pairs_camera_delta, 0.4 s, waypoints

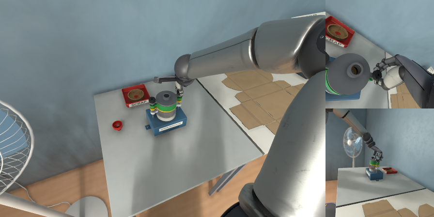R 66 -68 617, 0 66 75, 13 -74 66, 14, tips 1 26 102, 21 49 104, 6 56 105, -8 37 46. Base. Head -22 48. Camera 581, 0 -67 -74

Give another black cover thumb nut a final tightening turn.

position x=+4 y=-1 z=-1 rotation rx=-0.3 ry=+0.8 rz=+0.4 grip=-14 thumb thumb_x=+24 thumb_y=+46 thumb_z=-37 index index_x=-6 index_y=-27 index_z=-16 middle middle_x=-2 middle_y=-28 middle_z=-17 ring ring_x=+0 ring_y=+0 ring_z=+0 | base forward=+0 left=+0 turn_left=+0.0 | head pan=+0.1 tilt=+0.0
